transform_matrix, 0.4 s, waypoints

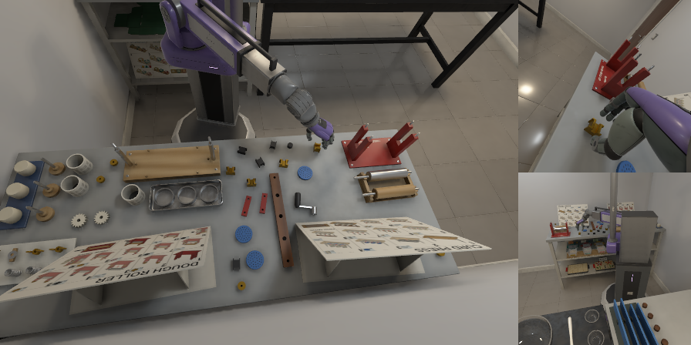R 395 580 925, 0 1 -100, -4 100 2, 38, tips 15 21 122, 21 74 123, 4 74 123, -12 75 120, -27 76 107. Base. Camera 962 386 1705, -44 -1 -90, -16 98 7
matrix: -0.999 -0.039 -0.003 0.395 -0.039 0.999 0.015 0.580 0.002 0.015 -1.000 0.925; gripper: 0.038; thumb: 0.015 0.021 0.122; index: 0.021 0.074 0.123; middle: 0.004 0.074 0.123; ring: -0.012 0.075 0.120; little: -0.027 0.076 0.107
base: 0.000 0.000 0.000

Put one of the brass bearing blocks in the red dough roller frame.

matrix: -0.999 -0.043 0.000 0.396 -0.043 0.999 0.001 0.581 0.000 0.001 -1.000 0.919; thumb: 0.015 0.021 0.123; little: -0.027 0.077 0.108
